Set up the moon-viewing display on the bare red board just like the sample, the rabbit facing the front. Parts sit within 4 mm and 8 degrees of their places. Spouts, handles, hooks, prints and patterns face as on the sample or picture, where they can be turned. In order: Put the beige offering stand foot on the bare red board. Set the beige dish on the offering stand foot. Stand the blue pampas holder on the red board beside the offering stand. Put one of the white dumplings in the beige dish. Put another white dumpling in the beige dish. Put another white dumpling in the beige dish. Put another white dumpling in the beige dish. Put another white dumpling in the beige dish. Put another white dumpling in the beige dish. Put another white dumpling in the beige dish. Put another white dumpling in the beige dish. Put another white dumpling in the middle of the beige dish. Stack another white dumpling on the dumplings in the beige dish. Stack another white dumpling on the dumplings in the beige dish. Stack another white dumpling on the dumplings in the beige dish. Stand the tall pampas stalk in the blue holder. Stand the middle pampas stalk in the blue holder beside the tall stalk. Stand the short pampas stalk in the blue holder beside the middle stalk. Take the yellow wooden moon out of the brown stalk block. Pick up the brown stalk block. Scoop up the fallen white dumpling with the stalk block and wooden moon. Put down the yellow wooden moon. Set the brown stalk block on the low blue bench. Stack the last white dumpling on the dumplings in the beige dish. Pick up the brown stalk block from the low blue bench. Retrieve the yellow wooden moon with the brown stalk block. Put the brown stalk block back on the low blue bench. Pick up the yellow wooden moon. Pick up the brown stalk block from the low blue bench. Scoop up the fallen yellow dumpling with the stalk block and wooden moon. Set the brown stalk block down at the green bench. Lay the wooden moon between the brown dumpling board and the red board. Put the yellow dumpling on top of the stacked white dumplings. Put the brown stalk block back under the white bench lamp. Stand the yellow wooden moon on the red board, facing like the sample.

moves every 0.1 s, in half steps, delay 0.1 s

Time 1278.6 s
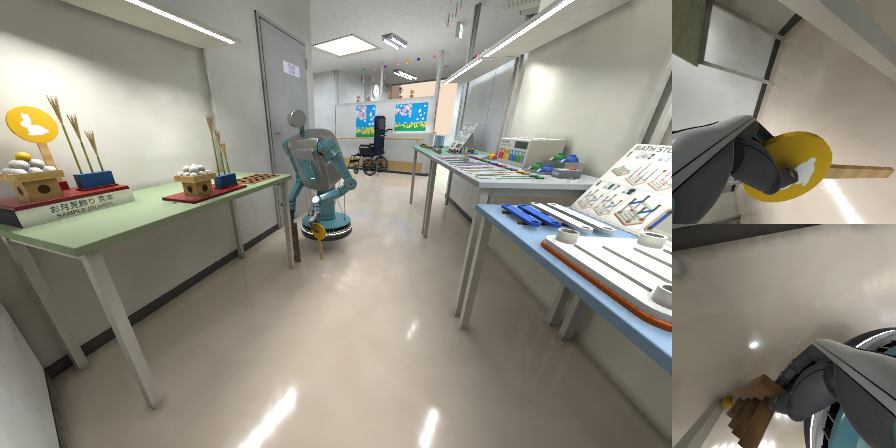C522 R402692731516561422488580559007t513532624i520553625m504555625e418601808 L465673651540588474558498582003t514465624i519447626m503446625e525596694

hold
R502500498
R503498496
R501498496
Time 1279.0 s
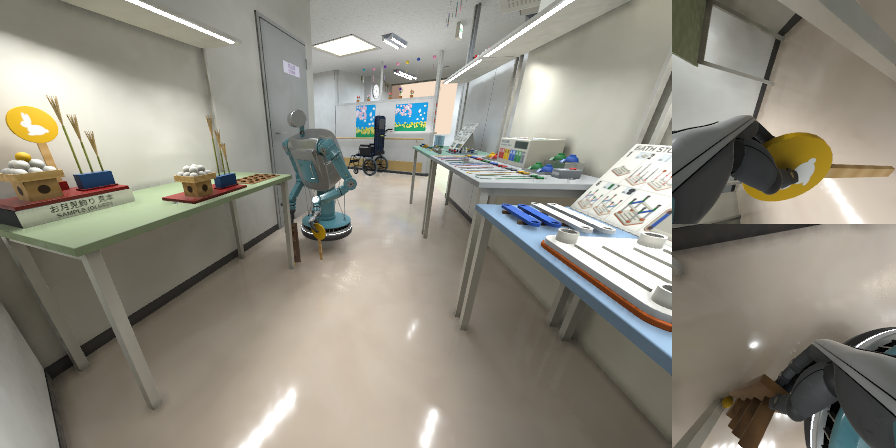C522 R402692731516561422488580559007t513532624i520553625m504555625e419601808 L465673651540588474558498582003t514465624i519447626m504446625e525596694

hold
hold
R500498498
hold
